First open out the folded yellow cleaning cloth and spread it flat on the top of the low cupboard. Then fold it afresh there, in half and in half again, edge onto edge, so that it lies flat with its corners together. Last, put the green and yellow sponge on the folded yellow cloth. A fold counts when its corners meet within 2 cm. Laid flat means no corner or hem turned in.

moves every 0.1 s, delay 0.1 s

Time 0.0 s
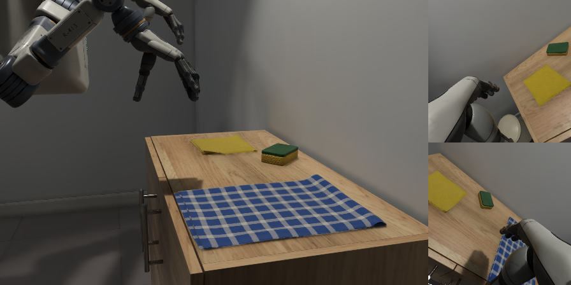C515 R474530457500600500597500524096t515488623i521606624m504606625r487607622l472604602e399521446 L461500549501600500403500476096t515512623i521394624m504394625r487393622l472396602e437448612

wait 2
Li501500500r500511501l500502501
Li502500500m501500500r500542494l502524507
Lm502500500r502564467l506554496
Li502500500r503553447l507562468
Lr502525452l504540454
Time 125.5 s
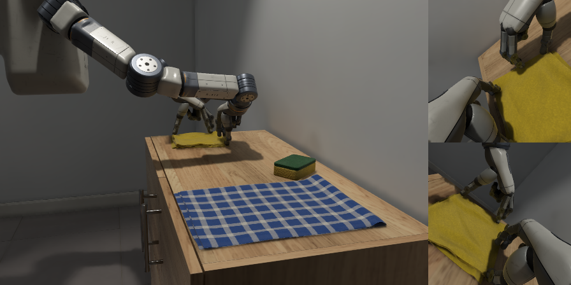C515 R508572539494597523476476594042t515518624i524575625m507575625r490540566l479539559e459521484 L484572560501600500403501476096t515512623i524396625m507394625r491459566l479461559e429527616

Li500498499
L500503500i500497499
Rt501498501
hold
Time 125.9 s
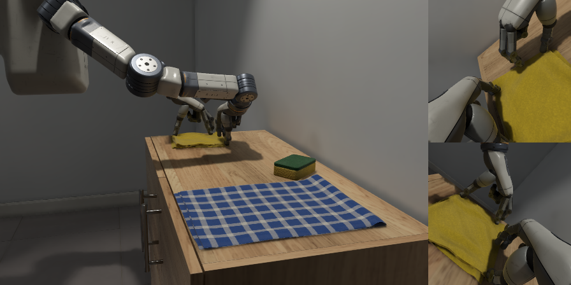C515 R508572539494597523476476594042t515518624i524575625m507575625r490540566l479539559e459521484 L484573560502600500403502476096t515513623i524396625m507394625r491459566l479461559e428528616

Lt501499500i500497499
hold
R500501499 L500498501
R500497499 L500487501
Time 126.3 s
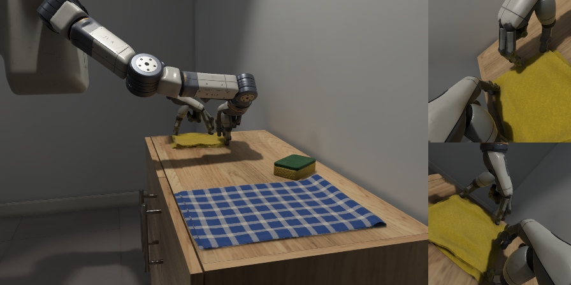C515 R508572539494597523476476594041t515518625i524575625m507575625r490540566l479539559e459521484 L484573560502600500403502476096t515512623i524393624m507394625r491459566l479461559e428528616

R501493500 L500475501e508489504
R503488501t500500499 L498468505500501500500i500501500
R506485502 L496469512500502499500
R508484502t499502499 L492472524500504498500
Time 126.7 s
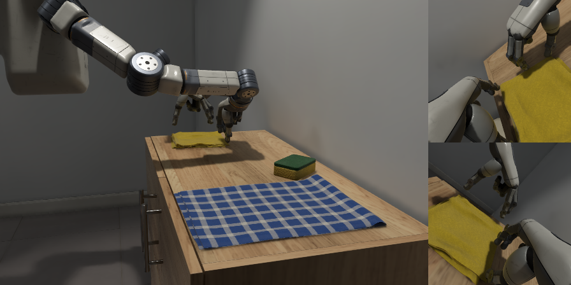C515 R509568539494597523477476594042t516517624i524575625m507575625r490540566l479539559e460519484 L483561562502600500403502477096t516512623i524394624m507394625r491459566l479461559e430523620

R508485503 L488475532501505498500t499500500
R505492502 L486476536501506497500
L487477536501506497500
L487478536501506497500e475481537
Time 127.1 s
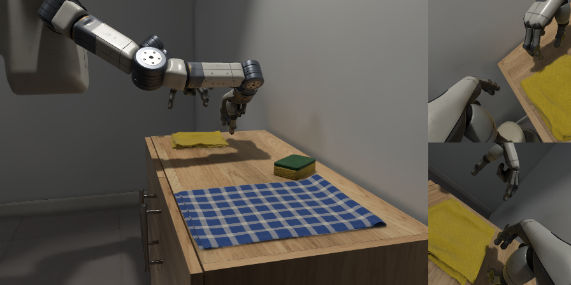C515 R511564540494597523477476594041t515519624i524575625m507575625r490540566l479539559e462517486 L478550577506600500401506485096t515512623i524394624m507394625r491459566l479461559e422518635

R500500500 L488480532501505498500e476480532
L493488518
hold
L500501499500500500500
